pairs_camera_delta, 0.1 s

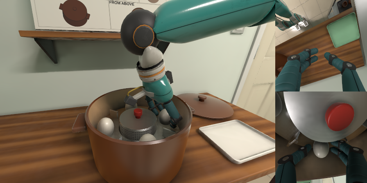R 82 74 329, 33 76 57, -44 -41 80, 50, tips 0 -35 146, 12 33 146, -12 33 147. L -381 25 119, 1 93 38, -97 -8 22, 16, tips 0 17 146, 12 -16 147, -12 -16 146. Base. Head -14 22. Camera 275, 0 -93 -37

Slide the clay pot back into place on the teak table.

R: position x=+0 y=-4 z=-2 grip=+1 thumb thumb_x=+0 thumb_y=+0 thumb_z=+0 index index_x=+0 index_y=+1 index_z=+0 middle middle_x=+0 middle_y=+0 middle_z=+0 | L: position x=+0 y=+0 z=+0 thumb thumb_x=+0 thumb_y=+0 thumb_z=+0 index index_x=+0 index_y=+0 index_z=+0 middle middle_x=+0 middle_y=+0 middle_z=+0 | base forward=+0 left=+0 turn_left=+0.0 | head pan=+0.1 tilt=+0.0
